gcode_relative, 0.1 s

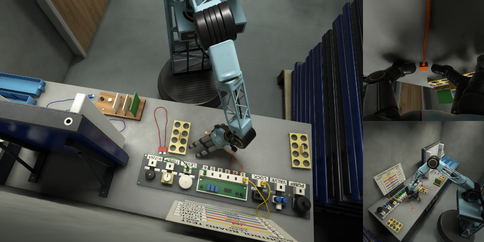R 657 -36 9, -35 -37 -86, 58 -81 11, 34, tips 0 -29 158, 30 124 157, 0 28 160, -30 125 157. Base. Camera 993 -209 1140, -36 3 -93, 15 99 -3

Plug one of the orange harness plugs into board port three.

G91 G1 X0.0 Y0.0 Z0.0 A0.0 B0.0 C0.0 S26.7
M100 (thumb) 0.0 3.0 0.0
M100 (middle) 0.0 -3.0 0.0
